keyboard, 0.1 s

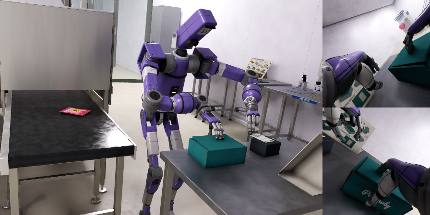R 339 524 1449, 14 94 -31, 38 -35 -86, 92, tips 15 -4 125, 21 102 125, 4 104 125, -13 99 122. L 521 470 1448, -2 81 -58, 22 57 79, 33, tips 15 -22 124, 24 -70 125, 6 -70 125, -10 -40 66. Base. Camera 612, 2 26 97, 100 -9 0

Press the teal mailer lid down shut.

R> f2 x4 middle 0 -1 0 L> d4 r1 w15 k3 q3 x3 index 0 0 1
